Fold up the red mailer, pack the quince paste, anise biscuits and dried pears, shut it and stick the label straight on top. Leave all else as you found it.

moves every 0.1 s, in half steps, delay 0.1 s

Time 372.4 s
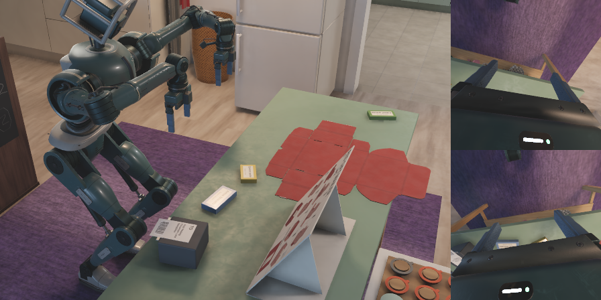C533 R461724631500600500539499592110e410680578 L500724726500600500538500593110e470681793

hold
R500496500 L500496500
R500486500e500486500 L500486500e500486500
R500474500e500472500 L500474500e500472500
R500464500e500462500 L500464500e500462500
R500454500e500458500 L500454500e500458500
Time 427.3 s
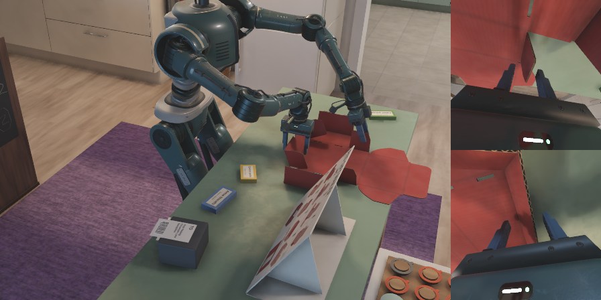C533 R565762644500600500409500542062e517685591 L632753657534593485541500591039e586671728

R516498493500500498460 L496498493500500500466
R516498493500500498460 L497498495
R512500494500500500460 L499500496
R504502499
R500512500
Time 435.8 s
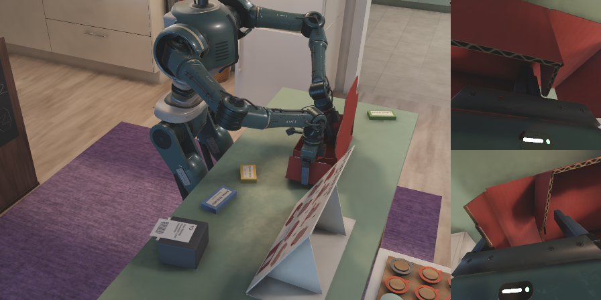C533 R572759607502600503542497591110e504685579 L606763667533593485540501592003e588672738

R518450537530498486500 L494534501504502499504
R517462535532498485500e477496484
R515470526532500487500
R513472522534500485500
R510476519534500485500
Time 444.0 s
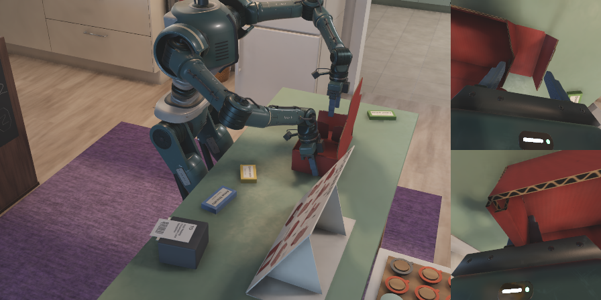C533 R580764613525596488541501591013e507687582 L605737681498600496541505591086e588659752

hold
R502532492
R502532492498502500486
hold
hold
hold
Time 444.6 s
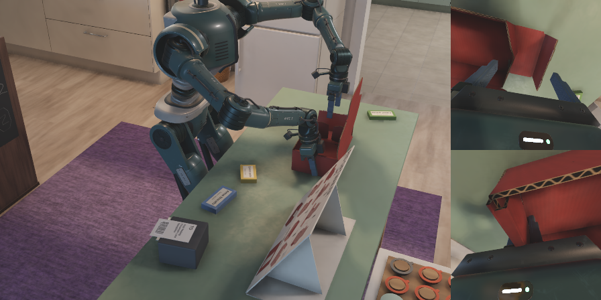C533 R579764614523597490541500591014e507687582 L605737682499600496542504591110e588659752

hold
hold
hold
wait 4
R503532497500498498500
L507506497
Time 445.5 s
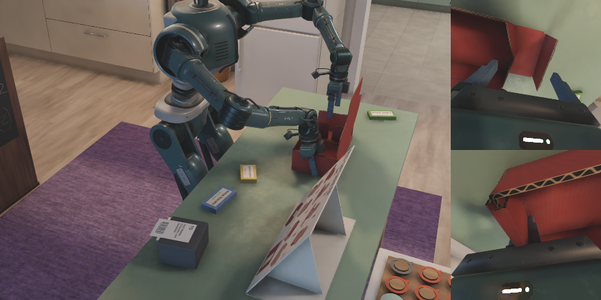C533 R579764613523597489542500591009e507687582 L605737682499600496542504591110e588659752

L507508496
hold
L504504499
hold
hold
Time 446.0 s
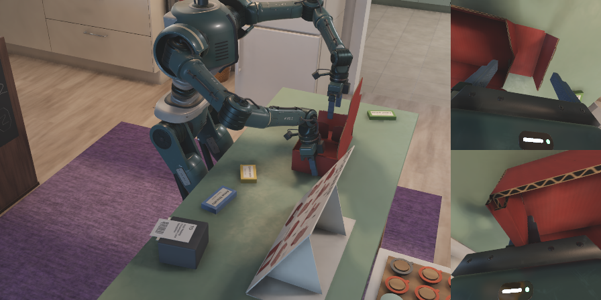C533 R579764613523597489542500591009e507687582 L605738681499600496542504591110e588659751

L502550499500498500500e502520490
L500596498e503540480
L497614495e502554476
Re499514504 L499604494e498554473
L501580494
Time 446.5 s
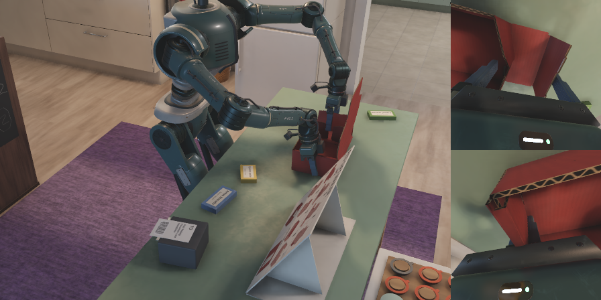C533 R579764613523597489542500591009e507688582 L605754681499600496541504591110e588667748

L501554494
L496532491
L494520482
L491518475
L488514471
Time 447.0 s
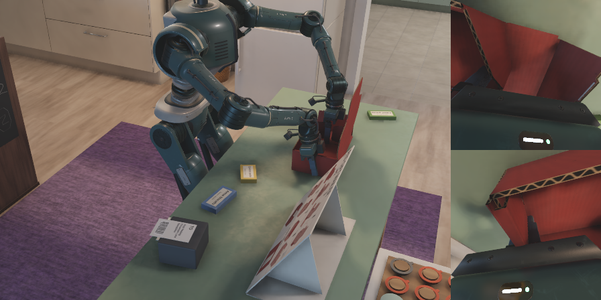C533 R579764613523597489541500591009e507687582 L605764680500600498540502592110e588673743

L489500475
L493480484
L495462485
L493454478495500503500
L490448471488500507500e502472511
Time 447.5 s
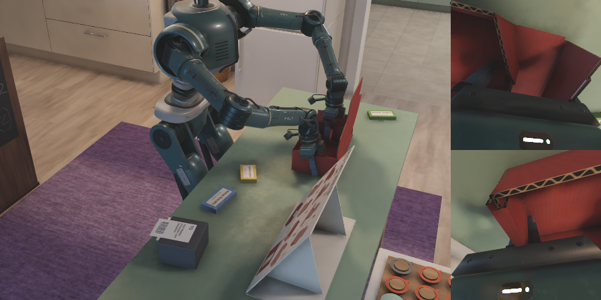C533 R579764613523597489541500591009e507687582 L603759677500600497540503591110e588670743

L489446469479500512500
L489454469470500514500
R503532497 L486462464466502515500
L485464460466502515500
L481462457463502516500
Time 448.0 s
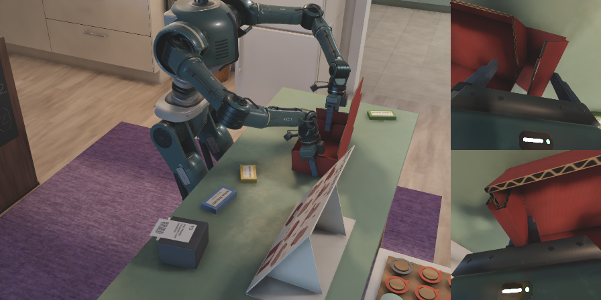C533 R579764612524597493541497591009e505686581 L602748674491597479539523589110e588668753

L480466454461502516500
L476470451459502517500
L487482468465502517500
L496484483468500515491
L496488483473500512500
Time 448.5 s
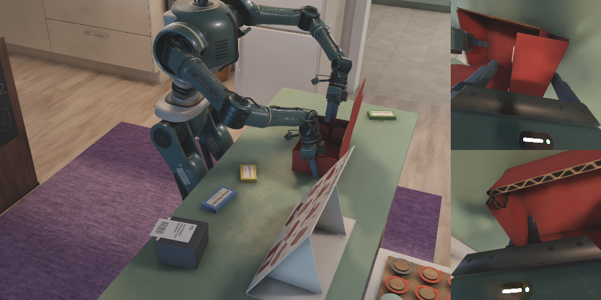C533 R579764612523597489541501591009e507686582 L599741667480586454535550579110e586673760

L494494480479500510500
L497504485490500506491
L499514494
L502516499500500502491
L505514503
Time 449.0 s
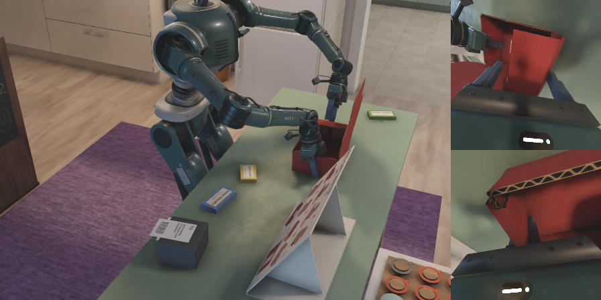C533 R579764612522597489541501591009e507686582 L597740664475577442531564571088e585678763

L505510505500500500491
L506510508
L507508506500500500491
L505510505502500500500e504494499
L502512500513500495491
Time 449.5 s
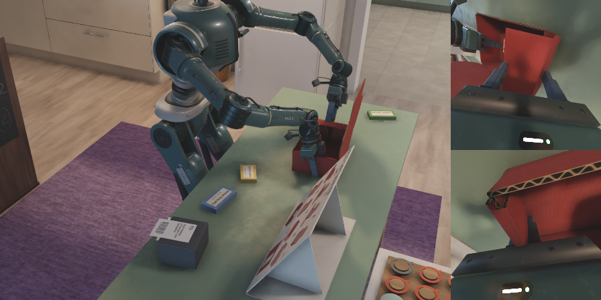C533 R580764612523597489541501591009e507686582 L598742666475577442531564571068e584679764

L501514496525500489500
L500512492532502487491
L499514494534502487500
L501516494532500487500
L501520494532500485500
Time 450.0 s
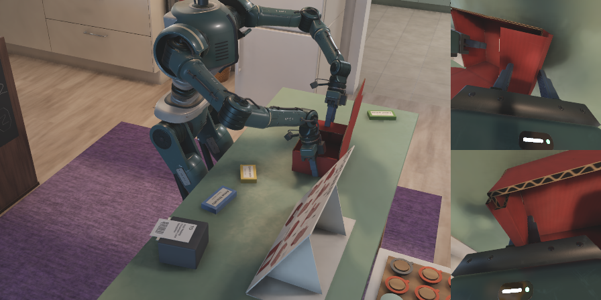C533 R580764612522597489541501591009e507687582 L598745665483590461537543582050e587672755

L501526496532500485500
L502530499532500487491e501486434
L505538503534500487500e497492434
L507546506530500484495e494500437
L515548508515500479500e496504466
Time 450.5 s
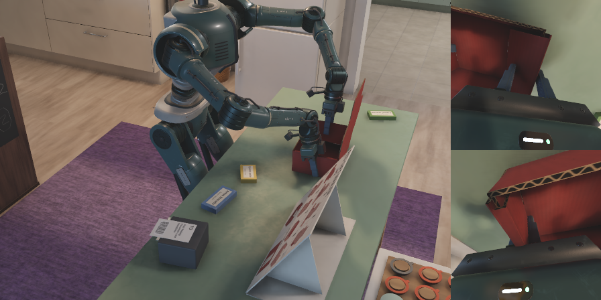C533 R580764612522597489541501591009e507687582 L598751665496599490540510591042e588667738

L523542507498500473500e499500496
L527538508489500469500
L527536508488500471500
L519526506492500482500
hold
